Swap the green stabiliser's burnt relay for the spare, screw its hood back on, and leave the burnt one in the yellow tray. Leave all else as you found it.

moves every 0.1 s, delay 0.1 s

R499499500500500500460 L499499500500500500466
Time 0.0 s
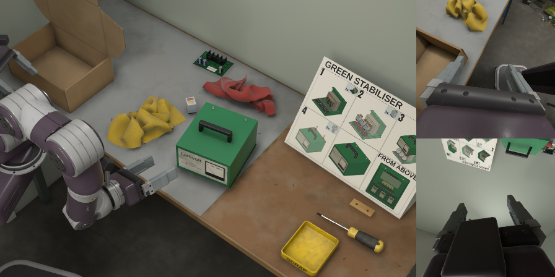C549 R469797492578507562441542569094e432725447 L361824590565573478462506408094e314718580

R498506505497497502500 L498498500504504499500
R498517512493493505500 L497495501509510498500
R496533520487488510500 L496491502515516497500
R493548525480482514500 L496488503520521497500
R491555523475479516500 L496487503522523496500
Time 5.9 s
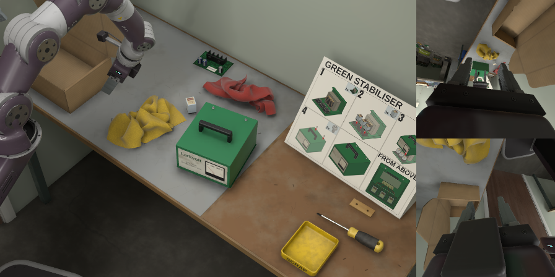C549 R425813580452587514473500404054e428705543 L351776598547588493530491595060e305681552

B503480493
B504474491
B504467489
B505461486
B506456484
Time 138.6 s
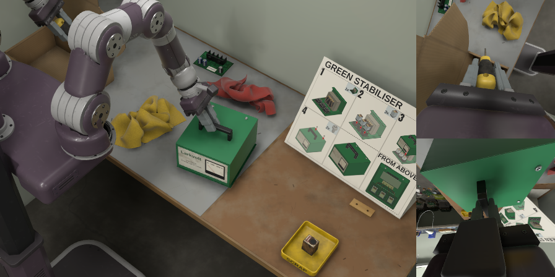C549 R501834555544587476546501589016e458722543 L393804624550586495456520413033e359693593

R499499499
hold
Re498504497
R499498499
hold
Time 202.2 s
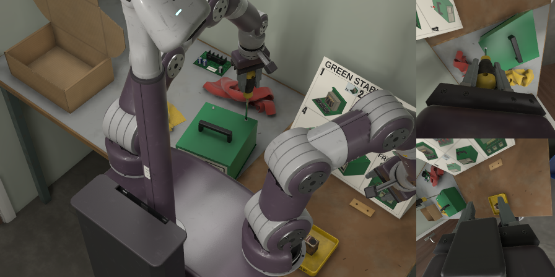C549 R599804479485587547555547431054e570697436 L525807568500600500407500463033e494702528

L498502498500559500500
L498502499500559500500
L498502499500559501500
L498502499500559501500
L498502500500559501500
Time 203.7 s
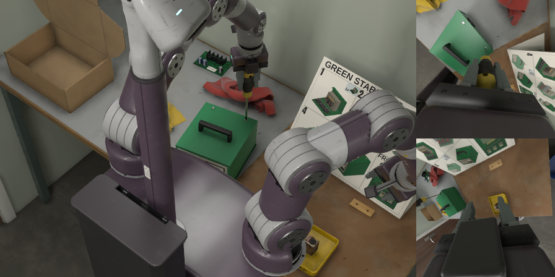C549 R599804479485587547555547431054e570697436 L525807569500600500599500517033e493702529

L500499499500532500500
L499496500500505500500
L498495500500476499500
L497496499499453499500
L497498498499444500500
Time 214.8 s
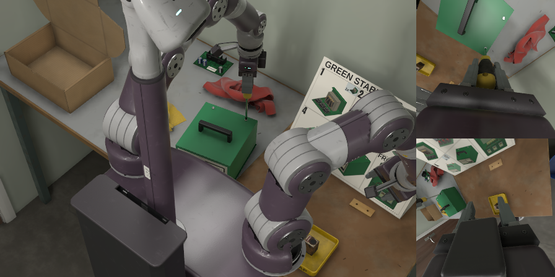C549 R599804479485587547555547431054e570697436 L524807568500600500515500599033e493702528

hold
R492497505501492497500 L499501499499501500500
R484493511502483493500 L499498499499497500500
R477491516503477490500 L499486499500495499500
R473489518504473489500 L499472497499495499500
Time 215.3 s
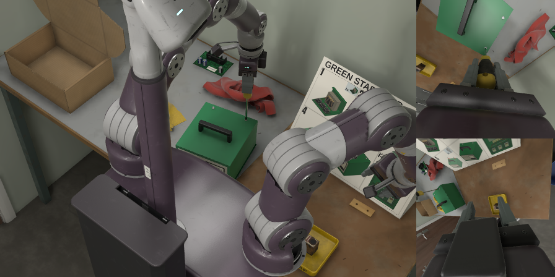C549 R596802482484587547566545439054e568696437 L525807569499600500514500599033e493702528

R472487518504471488500 L504467485498500496500
R472488519505469488500 L512472472496506493500
R472488519505469489500 L519484460495513490500
R473488520506470489500 L524495451494519486500
R473489520506470490500 L525501447494521484500
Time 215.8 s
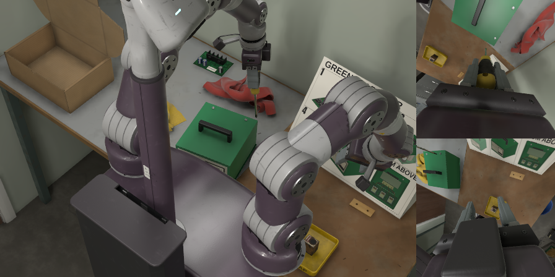C549 R581797493478588543595529489054e558693441 L529794558509599495520503598033e490692520

R473489520506470490500 L525501447496521484500
R472488520507470490500 L524500447497521483500
R472488519508470490500 L523500448498520482500
R472488519508470490500e492494509 L519500457499516485500e502501489
R473488519508471491500e494493511 L514499468499512489500
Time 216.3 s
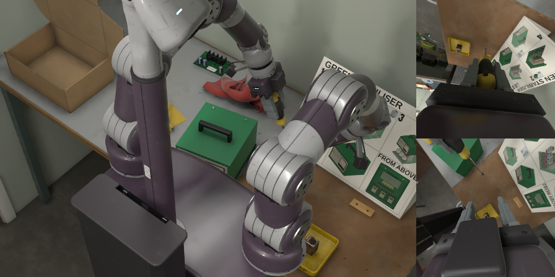C549 R567791504473588539589507546054e550691444 L543795529534592480556497583033e489689510

R478491516506476493500e495497508 L507499483499507493500
R484494512505482495500e495501504 L502500494
R491495506503491498500e498501501
Re500500500
R499499499501500500500
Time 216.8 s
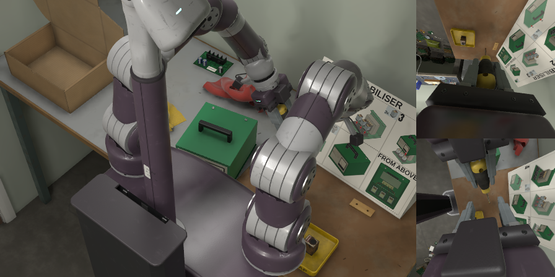C549 R557787512469588536565492576054e547689447 L547795521541588475564491576033e490690507

hold
R500499499500500500500
hold
hold
R495508503
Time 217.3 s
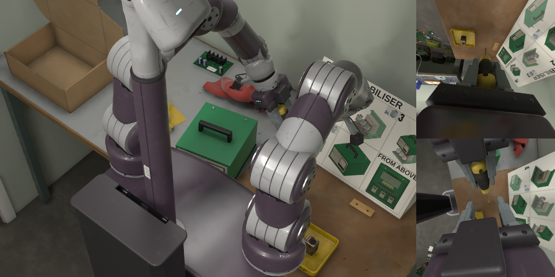C549 R557787512468588536564491576054e547689447 L547795521541588475564491576033e490690508

R491516506499500499500
R490521508
R491522509
R491522509
R492519507
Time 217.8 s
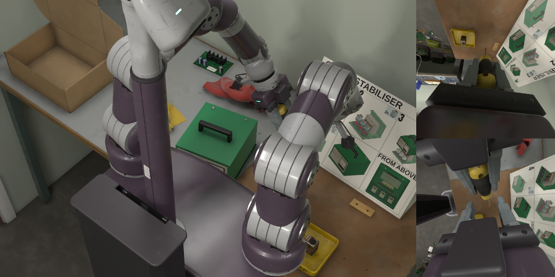C549 R553795516469588535564492577054e548694453 L547795521541588475564491576033e490690508

R494514505
R496510503
R497505502
hold
hold
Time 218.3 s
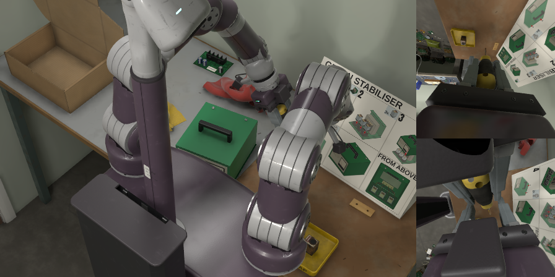C549 R550803519469588535564492576054e548699457 L547795521541588475564491576033e490690507

hold
R500499499500501500460
R500499499500501500460
R499499499500500500461
hold
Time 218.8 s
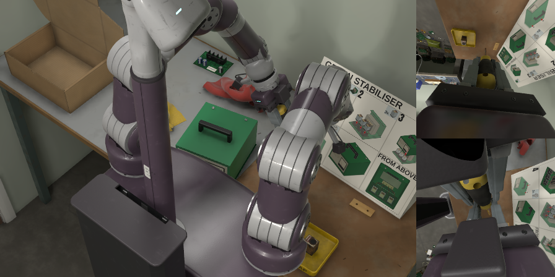C549 R551803519469588536565492576027e548699457 L547795521541588475565492576033e490690508

R499499498
hold
hold
L500499500501500500521
hold
hold
L499499499
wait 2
L493488502
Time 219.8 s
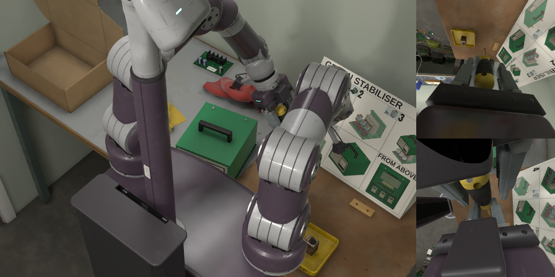C549 R550803519469588535564492576026e548699457 L547795521541588475565491576054e490690507

L487475506
L481467511500499500500
L475469515500499500500
L469486523502498499500
R500500499500501500500 L464507530503496499500
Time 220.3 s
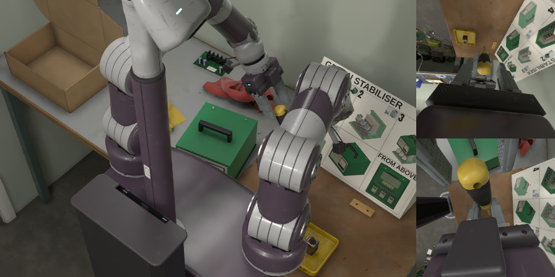C549 R550803519469588536564492576026e548699457 L539783526542588476564491577054e481683505

R504504497498507503500 L463519533503494500500
R508509494495515506500 L464523533503494500500
R512514491492522509500 L463524532503495499500e489513523
R515517489490526511500 L463524532504495499500e487514523
R516518488489528512500 L463524532504494499500e486516524
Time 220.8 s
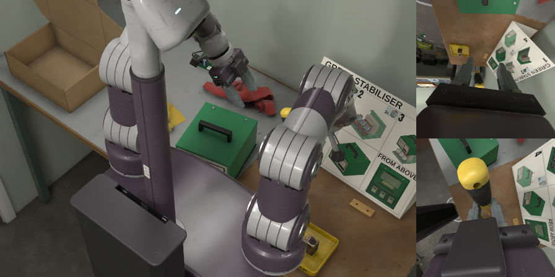C549 R554807516469588536579503561026e551701458 L520792543546587484556486582054e473687514

R515519487489528512500 L464523530504494499500
R516519488489529512500 L470519525503495500500
R516519488489529512500 L478514518502496500500
R516518488489528512500 L489507509502498500500
R516518487489528512500 L496502502
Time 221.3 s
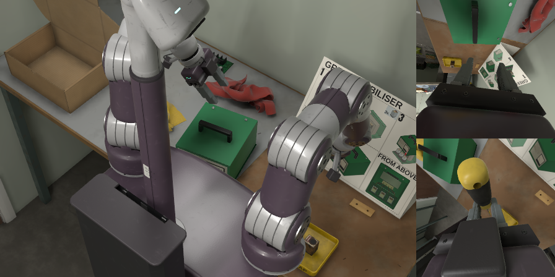C549 R563818511467588534594533508026e560708461 L504803558550586492548480586054e466695525

R517518487489528511500
R517518488489528511500
R516519488489528511500
R515519488488528511500
R515518488488528511500
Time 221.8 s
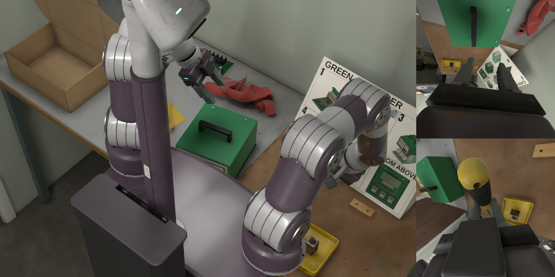C549 R572829504465587533573548452026e571716462 L503804559549587493548480586054e466696526

R516518488488528511500
R517518488488529511500
R516518488488528511500
R515519488488528511500
R516519488487529510500
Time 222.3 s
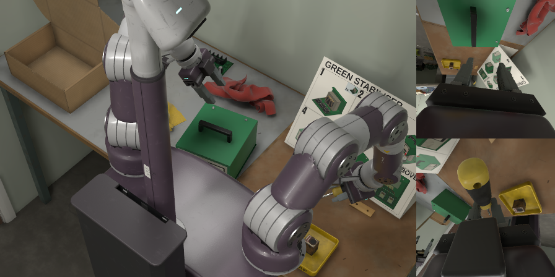C549 R581839498463587532524543413026e581725461 L503804559549587493548479586054e466696525

R516518489487529510500
R515518489488528511500
R516518488488528511500
R516519488487528510500
R514523489488525509500
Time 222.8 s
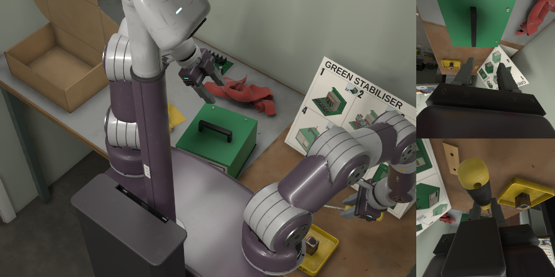C549 R589849493461587531472521406026e590736458 L503804559549587493548479586054e466696525

R512528491490521507500
R507530495494512504500
R502528498498504501500
R499520499
R499512500
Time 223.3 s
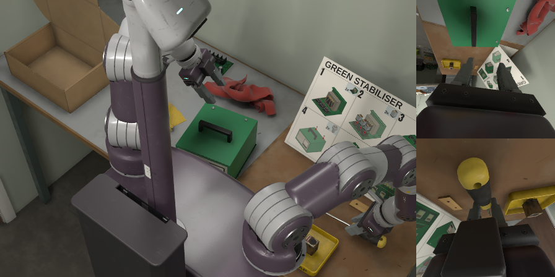C549 R595866488460586530439499421026e594752456 L503804559549587493548480586054e466696525

hold
R499503500
hold
hold
hold
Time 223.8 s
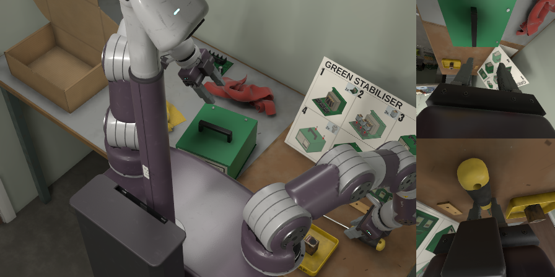C549 R595868488460587530439499421026e593755456 L503804559549587493548479586054e466696526

hold
L501499500
hold
hold
hold
